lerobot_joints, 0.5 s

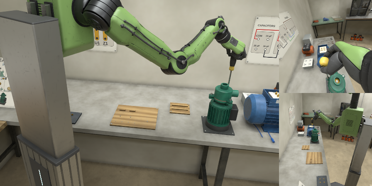R joints 41 28 75 -77 86, 690 -450 384, 59 15 -79, 13 -99 -9, 24, tips 14 26 124, 24 64 125, 6 66 124, -10 43 56. Torso joints 923. Base. Camera -530 -760 767, 72 52 -46, 60 -80 2
{"j1.pos": 41.2, "j2.pos": 28.1, "j3.pos": 75.0, "j4.pos": -77.0, "j5.pos": 85.6, "grip.pos": 25, "thumb_x.pos": 14.5, "thumb_y.pos": 26.0, "thumb_z.pos": 124.3, "index_x.pos": 23.6, "index_y.pos": 64.0, "index_z.pos": 125.4, "middle_x.pos": 6.2, "middle_y.pos": 66.0, "middle_z.pos": 123.9, "ring_x.pos": -9.8, "ring_y.pos": 42.7, "ring_z.pos": 55.8, "t1.pos": 923.5, "forward.pos": 0.0, "left.pos": 0.0, "turn_left.pos": 0.0}

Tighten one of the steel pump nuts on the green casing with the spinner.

{"j1.pos": 55.6, "j2.pos": 25.9, "j3.pos": 56.3, "j4.pos": -83.3, "j5.pos": 56.4, "grip.pos": 35, "thumb_x.pos": 14.4, "thumb_y.pos": 22.1, "thumb_z.pos": 124.4, "index_x.pos": 23.7, "index_y.pos": 69.2, "index_z.pos": 125.4, "middle_x.pos": 6.5, "middle_y.pos": 69.5, "middle_z.pos": 124.9, "ring_x.pos": -9.8, "ring_y.pos": 41.7, "ring_z.pos": 56.9, "t1.pos": 923.5, "forward.pos": 0.0, "left.pos": 0.0, "turn_left.pos": 0.0}
